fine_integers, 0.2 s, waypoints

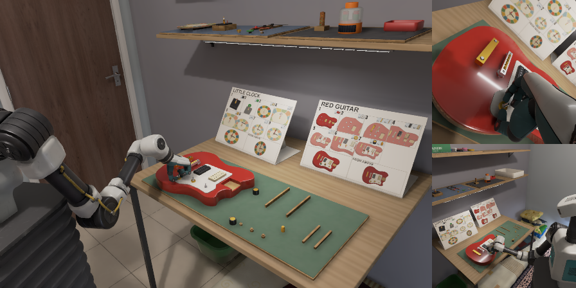R 551 -291 832, 0 0 -100, 87 -49 -1, 6, tips 17 30 106, 18 59 108, 6 43 74, -10 40 66, -22 40 59. Base. Camera -516 -793 1504, 87 27 -41, 27 -96 -8
55081,-29110,83163,-27055,-15875,45,618,1722,3003,10617,1815,5903,10837,629,4338,7414,-991,4040,6624,-2154,3954,5946,0,0,0

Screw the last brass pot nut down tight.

55025,-29082,83111,-27049,-15874,57,0,1922,4403,10017,2114,4703,10037,629,4338,7114,-991,4040,6333,-2054,3954,5746,9,-8,-3
